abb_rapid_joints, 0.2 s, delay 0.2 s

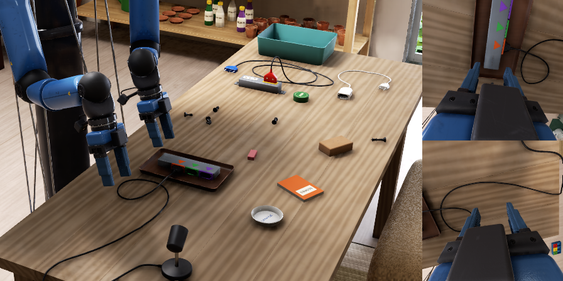R joints -6 12 103 0 -95 -21, 570 -169 117, 34 3 -94, 42 -90 12, 60. L joints -33 -5 117 -15 -99 57, 412 68 82, 31 10 -95, 46 -89 5, 54. Torso joints 711. Base. Camera 1827 -837 970, -70 53 -47, 59 80 2
T_ROB_R: MoveAbsJ [-5.5,12.1,102.6,-0.1,-94.7,-21.0], vmax, fine, tool0;
T_ROB_R: g_MoveTo 60.0;
T_ROB_L: MoveAbsJ [-32.8,-5.0,116.7,-14.7,-99.3,56.7], vmax, fine, tool0;
T_ROB_L: g_MoveTo 54.1;
Set_torso [710.8];
Set_base [0.0,0.0,0.0];

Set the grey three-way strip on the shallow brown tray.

T_ROB_L: MoveAbsJ [-30.2,-4.0,123.1,-10.1,-104.6,54.4], vmax, fine, tool0;
T_ROB_L: g_MoveTo 70.1;
Set_base [-0.1,0.0,0.0];
